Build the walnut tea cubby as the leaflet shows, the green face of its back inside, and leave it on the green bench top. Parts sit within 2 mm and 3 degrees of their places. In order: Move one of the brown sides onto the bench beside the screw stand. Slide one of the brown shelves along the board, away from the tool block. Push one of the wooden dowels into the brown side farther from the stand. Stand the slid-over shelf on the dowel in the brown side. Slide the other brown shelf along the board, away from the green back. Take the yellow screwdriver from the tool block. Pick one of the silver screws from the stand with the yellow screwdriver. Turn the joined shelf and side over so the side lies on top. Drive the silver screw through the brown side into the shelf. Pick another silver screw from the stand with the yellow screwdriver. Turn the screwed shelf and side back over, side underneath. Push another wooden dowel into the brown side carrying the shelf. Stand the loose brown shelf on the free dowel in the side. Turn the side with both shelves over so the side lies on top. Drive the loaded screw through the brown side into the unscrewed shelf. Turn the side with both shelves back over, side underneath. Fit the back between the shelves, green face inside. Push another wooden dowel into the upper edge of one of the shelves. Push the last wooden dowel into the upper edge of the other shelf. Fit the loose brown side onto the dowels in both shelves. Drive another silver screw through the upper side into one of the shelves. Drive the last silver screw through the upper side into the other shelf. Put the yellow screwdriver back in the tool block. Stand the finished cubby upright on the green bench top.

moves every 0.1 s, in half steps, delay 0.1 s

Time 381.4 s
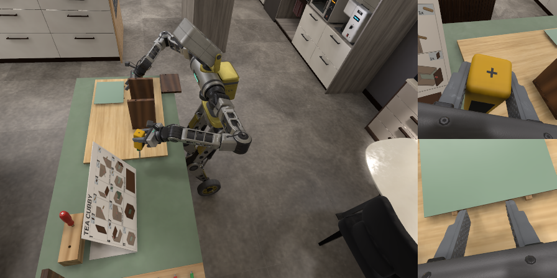C550 R390777575437577487481500598046e449725649 L439728436415547526529500596042e558709421

R486544498
R474524496
R463506493
R457498491
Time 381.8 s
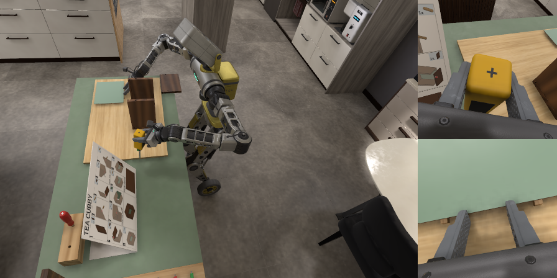C550 R386784574437577487480500598046e448728647 L439728436415547526529500596042e558709421

R456498492
R456500492
R456500492
R456500492
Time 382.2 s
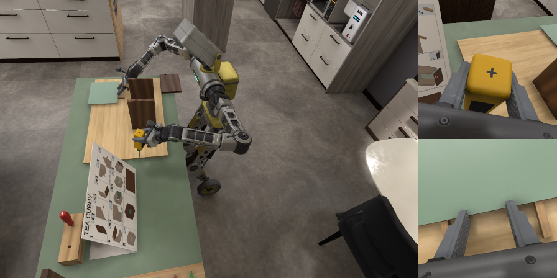C550 R375783572437577487480500598046e443728642 L439728436415547526529500596042e558709421

R456502492
R456502492
R460500493
R474500496
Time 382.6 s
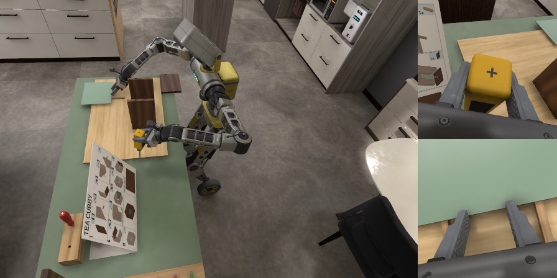C550 R367783570437577487480500598046e441729638 L439728436415547526529500596042e558709421

hold
R507490501
R516476504
R520468505
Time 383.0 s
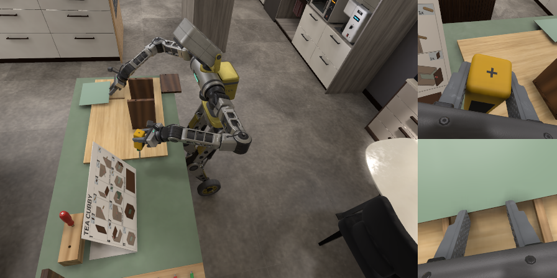C550 R366782570437577487480500598046e440729636 L439728436416547526529500596042e558709421

R520472505
R511484502
R504494501e500490503
hold
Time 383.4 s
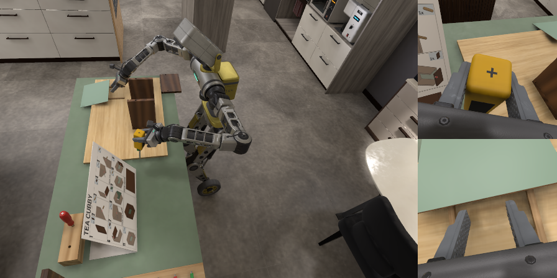C550 R369777571437577487480500598046e441726639 L439728436415547526529500596042e558709421

hold
R495492506493502505504
R486482512485506508513
R478472518476508511500
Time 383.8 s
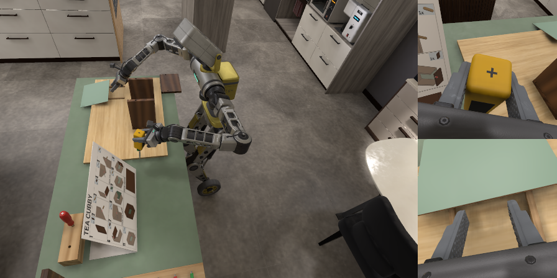C550 R368776572435575485482503598059e441726640 L439728435415547526529500596042e558709421

R471464523471508514508
R469460525467508516500
R470458527467508516509
R471460525468510517500
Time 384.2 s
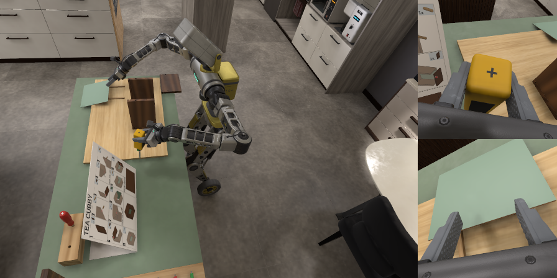C550 R361767577426561473487526596076e448726648 L439728436415547526529500596042e558709421

R471460525468510517506
R474462528467508516500
R479462529467508516504
R493468531470510516500
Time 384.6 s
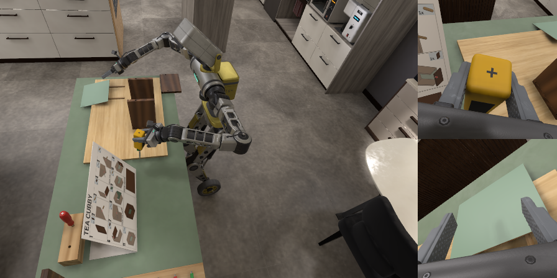C550 R356759583417544465489548587086e452727652 L439728436415547526529500596042e558709421

R510476536470510516504
R529484540467510516500
R543490542467510516500
R549496542467506513500
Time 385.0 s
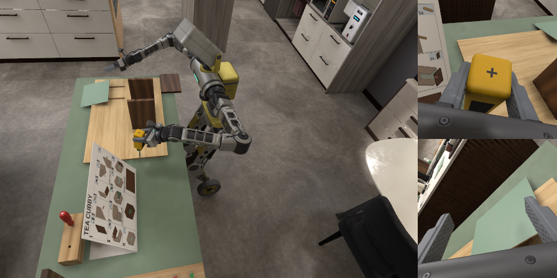C550 R360755590411528463489564576090e459728658 L439728436415547526529500596042e558709421

R546500539468504509504
R530504530467498500500
R511506521468490490500
R492508515471484482500
